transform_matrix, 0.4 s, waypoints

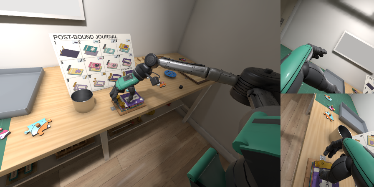R 498 -248 71, 0 4 -100, 37 93 4, 39, tips 15 20 124, 24 74 125, 6 75 125, -10 40 66, -22 39 60. L 364 393 286, 69 -71 -14, -69 -60 -41, 96, tips 15 12 123, 21 -106 124, 4 -106 125, -13 -107 122, -28 -104 102. Base. Head -37 29. Camera 181 -54 440, 56 -52 -64, -58 -80 15
right matrix: -0.930 0.369 0.001 0.498 0.368 0.929 0.041 -0.248 0.014 0.038 -0.999 0.071; gripper: 0.039; thumb: 0.015 0.020 0.124; index: 0.024 0.074 0.125; middle: 0.006 0.075 0.125; ring: -0.010 0.040 0.066; little: -0.022 0.039 0.060
left matrix: -0.205 -0.690 0.695 0.364 -0.382 -0.597 -0.705 0.393 0.901 -0.410 -0.141 0.286; gripper: 0.096; thumb: 0.015 0.012 0.123; index: 0.021 -0.106 0.124; middle: 0.004 -0.106 0.125; ring: -0.013 -0.107 0.122; little: -0.028 -0.104 0.102
base: 0.000 0.000 0.000
head: -0.640 0.508

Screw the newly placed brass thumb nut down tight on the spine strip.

right matrix: -0.929 0.369 0.000 0.498 0.369 0.929 0.042 -0.249 0.015 0.039 -0.999 0.066; gripper: 0.031; thumb: 0.015 0.023 0.124; index: 0.024 0.070 0.125; middle: 0.006 0.070 0.125; little: -0.021 0.039 0.060
